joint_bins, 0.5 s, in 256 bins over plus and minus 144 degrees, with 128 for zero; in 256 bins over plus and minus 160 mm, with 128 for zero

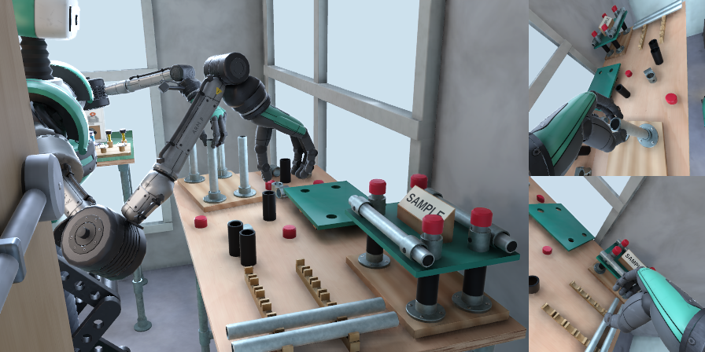R joints 37 56 4 116 64 -101 13, 461 -349 282, 0 0 -100, 99 16 0, 44, tips 15 18 125, 21 77 126, 3 76 126, -13 77 122, -28 79 109. L joints 56 77 -43 119 95 -67 -13, 436 235 199, 0 1 -100, -63 78 1, 18, tips 16 -31 124, 24 -64 125, 6 -65 125, -10 -40 63, -21 -40 57. Torso joints 293. Base. Camera 183 -1182 566, 27 91 -32, 96 -29 -3

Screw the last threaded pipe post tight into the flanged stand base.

128 128 128 128 128 128 128 117 128 128 128 128 128 128 128 128 128 128 128 128 128 128 128 132 117 127 114 139 110 95 70 127 145 133 129 118 130 129 118 131 128 128 129 128 128 129 129 128 128 128
